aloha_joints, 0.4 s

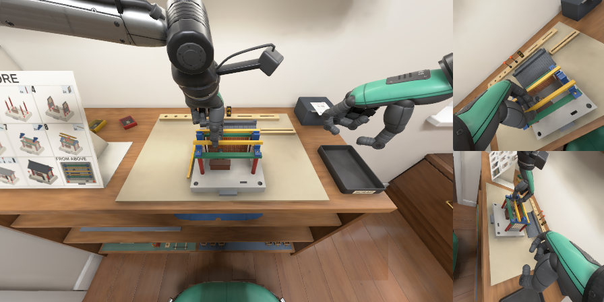R joints 116 89 -78 128 111 -71 -9, 417 -236 187, 0 1 -100, 64 77 1, 17, tips 17 25 107, 17 70 108, 6 44 74, -10 40 66, -21 39 59. L joints 140 31 -109 115 94 -74 81, 465 27 142, -23 0 -97, -97 1 23, 4, tips 15 -36 124, 24 -55 125, 7 -55 125, -10 -43 56, -22 -42 51. Torso joints 153. Base. Head 0 33. Camera 195 0 391, 68 0 -73, 0 -100 0
[2.440, 0.548, -1.909, 2.000, 1.641, -1.289, 1.406, 0.04, 0.015, -0.036, 0.124, 0.024, -0.055, 0.125, 0.007, -0.055, 0.125, -0.010, -0.043, 0.056, -0.022, -0.042, 0.051, 2.019, 1.553, -1.362, 2.240, 1.937, -1.242, -0.150, 0.18, 0.017, 0.025, 0.107, 0.017, 0.070, 0.108, 0.006, 0.044, 0.074, -0.010, 0.040, 0.066, -0.021, 0.039, 0.059, 0.153, 0.000, 0.000, 0.000, 0.000, 0.570]

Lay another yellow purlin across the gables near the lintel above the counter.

[2.492, 0.561, -1.946, 2.148, 1.445, -1.254, 1.587, 0.00, 0.017, -0.046, 0.121, 0.023, -0.051, 0.124, 0.006, -0.051, 0.123, -0.010, -0.042, 0.056, -0.022, -0.042, 0.051, 2.019, 1.553, -1.362, 2.239, 1.937, -1.242, -0.151, 0.18, 0.017, 0.025, 0.107, 0.017, 0.070, 0.108, 0.006, 0.044, 0.074, -0.010, 0.041, 0.066, -0.022, 0.039, 0.059, 0.153, 0.000, 0.000, 0.000, -0.001, 0.569]
